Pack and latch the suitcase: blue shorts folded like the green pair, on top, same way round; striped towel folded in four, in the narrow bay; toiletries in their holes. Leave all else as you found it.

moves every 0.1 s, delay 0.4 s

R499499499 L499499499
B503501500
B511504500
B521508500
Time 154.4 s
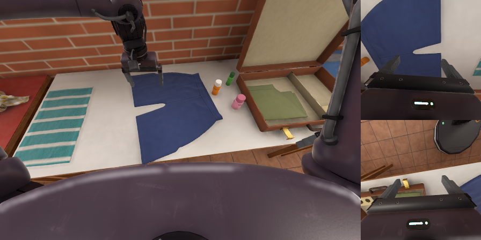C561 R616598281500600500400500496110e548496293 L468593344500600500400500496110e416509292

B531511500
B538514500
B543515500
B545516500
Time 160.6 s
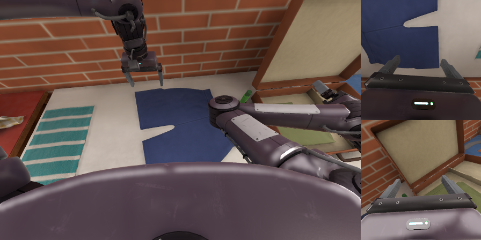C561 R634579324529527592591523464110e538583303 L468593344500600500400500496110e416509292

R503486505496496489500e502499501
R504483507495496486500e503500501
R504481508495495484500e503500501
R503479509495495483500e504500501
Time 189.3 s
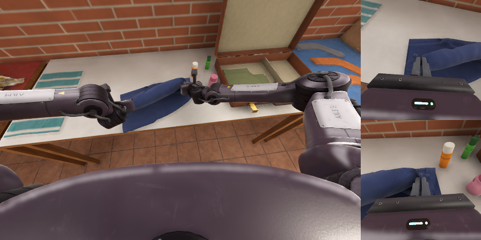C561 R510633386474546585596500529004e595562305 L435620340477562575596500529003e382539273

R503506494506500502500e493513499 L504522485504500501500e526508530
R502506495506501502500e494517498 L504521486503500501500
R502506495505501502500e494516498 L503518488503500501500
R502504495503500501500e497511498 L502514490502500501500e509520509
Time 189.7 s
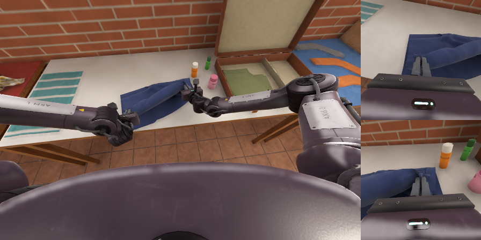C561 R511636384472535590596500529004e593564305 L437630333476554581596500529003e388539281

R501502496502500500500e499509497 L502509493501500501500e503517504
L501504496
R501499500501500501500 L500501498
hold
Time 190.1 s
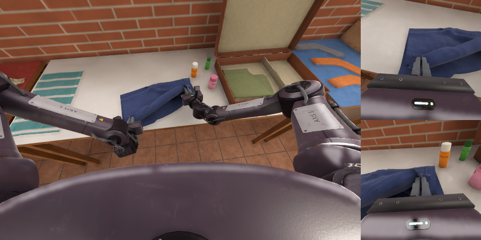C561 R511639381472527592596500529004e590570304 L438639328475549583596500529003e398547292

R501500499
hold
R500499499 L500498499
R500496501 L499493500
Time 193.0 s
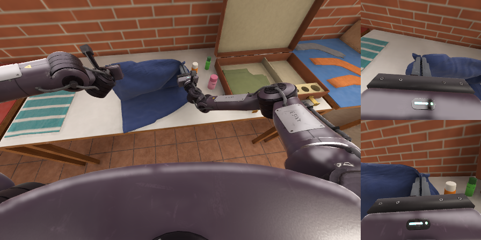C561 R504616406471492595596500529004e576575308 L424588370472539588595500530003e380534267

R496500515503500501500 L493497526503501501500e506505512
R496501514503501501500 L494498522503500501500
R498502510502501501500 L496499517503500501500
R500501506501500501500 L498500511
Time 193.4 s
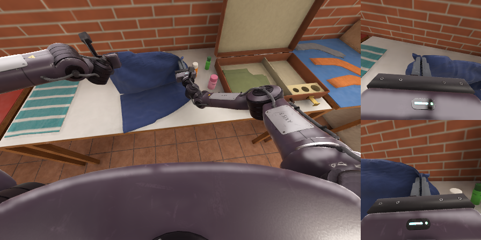C562 R501614414471487595596500529004e569578308 L420585382472535589595500530003e382533270

R501500502 L500500504
L501499500
hold
hold
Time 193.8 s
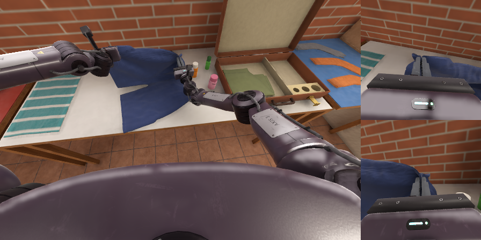C562 R499615420472483594596500528004e559582306 L417584393472531591596500529003e385534274

hold
hold
L502499499
R502498497
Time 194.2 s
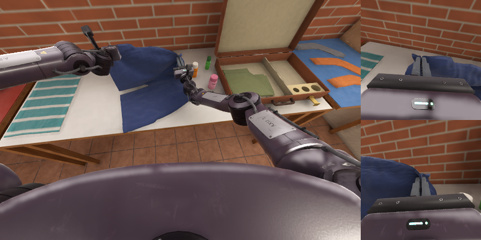C562 R499615421472483594596500529004e557583306 L417585394472530591596500529003e385534275

hold
R502497498
hold
hold
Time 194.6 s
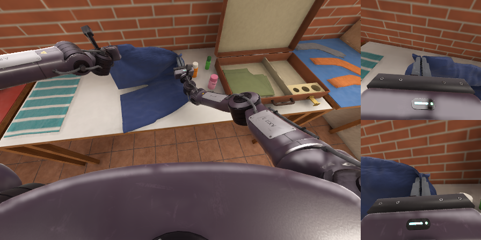C562 R499615421472483594596500529004e557583306 L417585394472531591596500529003e385534275

R502499498
hold
R502499497 L502500495
R502500495 L504503490
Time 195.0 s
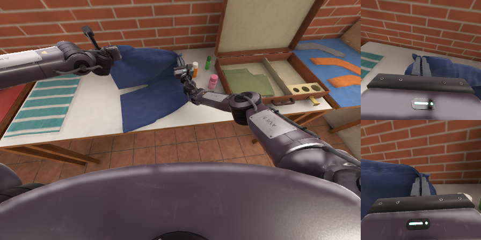C562 R499615421472483594596500529004e558583306 L417585394472531591596500529003e385534275

R503502492 L506508483
R503505490499500500500 L506511478
R504505489 L507513476e493512492
R504505489 L507513476
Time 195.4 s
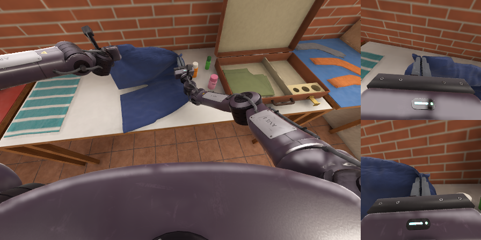C562 R500615421472483594596500529004e558583306 L417585394472531591596500529003e385534275

R503506489499500500500 L506514476
R504506489499500500500 L507515477e496509494
R505505489499500499500 L507516478500500500500e495514493
R504506488499500499500 L506516478e496514495
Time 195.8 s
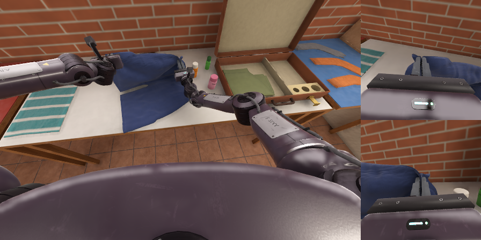C562 R501618417472484595596500529004e562583306 L420591384472531591596500529003e381538271

R504505488498500500500 L506515478500500500500e498508497
R504506488498500500500 L507516478e500507500
R505506488 L507517479500500500500e501507503
R504506488499500500500 L506519479e504506507
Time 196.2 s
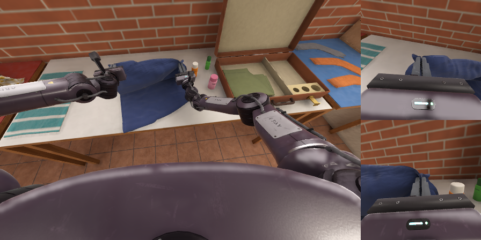C562 R502621414471486595596500529004e565583306 L422597376472531591596500529003e379542268

R504506488498500499500 L507519479500500500500e505506511
R505506488 L507518480e507506515
R505506488499500500500 L507518480500500500500e511505519
R504506488498500500500 L507518479e512510521
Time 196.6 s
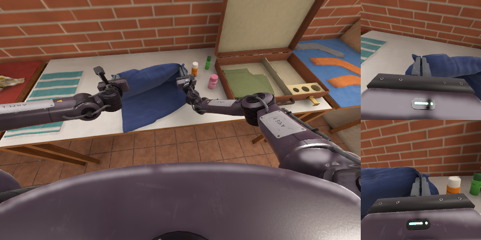C561 R503624409471488595596500529004e569583306 L425605367472531591596500529003e378545266

R504506488498500500500e504498499 L507518480e514518520
R504507488498500499500 L507518480e513522519
R504505490498500499500 L506515483500499500500e513521514
R503504492498500500500 L504511487500499500500e510518510
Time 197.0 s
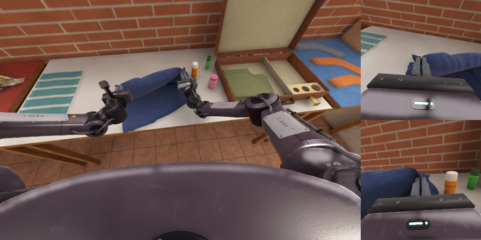C562 R505627404471491595596500529004e572583305 L427613358473532591596500529003e381547272

R502501494498500500500 L509510489500500499500e503524499
R502503494 L509510489e492540478
R503502494499500500500 L503508489e489546464
R503504492498500499500 L501509487e493542463
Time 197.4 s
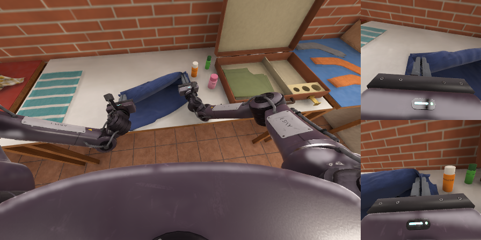C562 R506630399471495596596499529004e575582305 L430621351473533590596500529003e387555280

R503505491497500499500 L503512486e499538466
R503504491 L505514486e503533472
R503505491498500500500 L506515486e505528476
R503505493498500499500 L506512487499500500500e506521482
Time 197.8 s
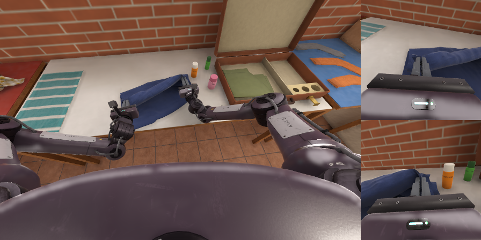C562 R507632397471497596596500529004e577582304 L432626346473534590596499529003e385570273

R503503494498500499500 L505509490e505514487
L503505494e504509492
Le502504498
R501499499 L501500498
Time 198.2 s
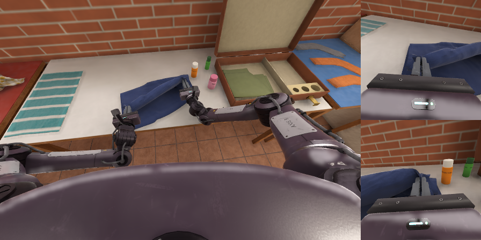C561 R508635394471501596596500529004e579582304 L434632341473533590596499529003e386585260

hold
hold
hold
L500499499
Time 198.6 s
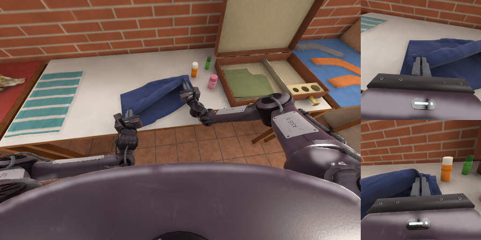C561 R508636392471503596596500529004e580581304 L435635339473534590596500529003e387589256

R500499500
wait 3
R501499499500501500521 L501499499500500500522
hold
hold
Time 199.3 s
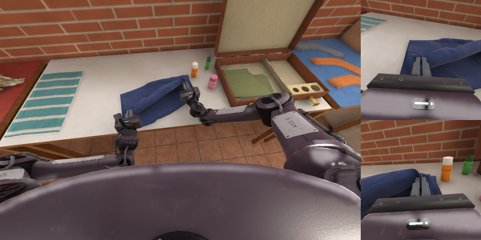C561 R508636392471503596596500529004e580581304 L435635339473534590596500529003e387589256

hold
hold
hold
hold
hold
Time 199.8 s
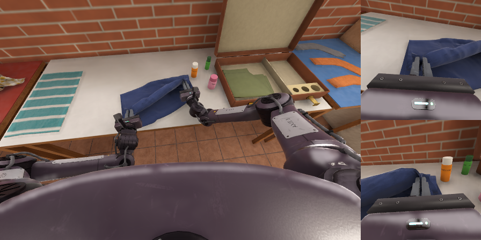C561 R508636392471503596596499529004e580581304 L435635339473534590596499529015e387589256

R500500499500499501525 L501499499500500500525
hold
R501499499500500500500
hold
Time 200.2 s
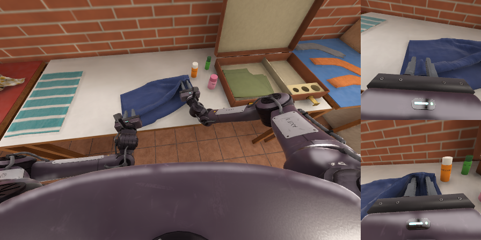C561 R508636392472503596596500528025e580581304 L435635339473534590596500529025e387589256

hold
hold
hold
hold
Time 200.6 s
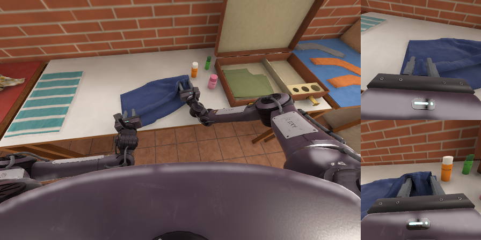C561 R508636392471503596596500529050e580582304 L435635339473535590596500529038e387589256

R501498497 L501499497
R502497492499500500500 L502498495e502505495
R504495487498500499504 L503497492500500501504e503510487
R506494481498500499500 L504495488e504513481
R506493478497500499507e516496495 L505494486501500500507e505513477
R506492477496500499500 L505494486e506513477
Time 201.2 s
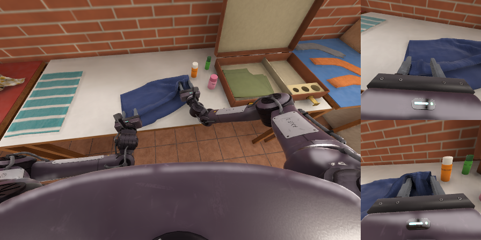C561 R508636392471503596596500529050e580581304 L435635338473534590596500529050e387589256

R506492478497500499500 L505495487500500500509e506511479
R505493480497500500500 L504495488e506510482
R504495483498500500503 L503496490e505507485
R503496488498500499500 L502497492e504505490
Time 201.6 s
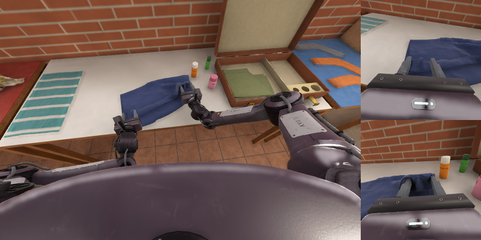C561 R510634385471508595596500529057e586579303 L436634334473534590596500529050e388594248

R502497492e506502495 L501498495e503503494
R501498496 L501498497e502502498
Le501500501
hold
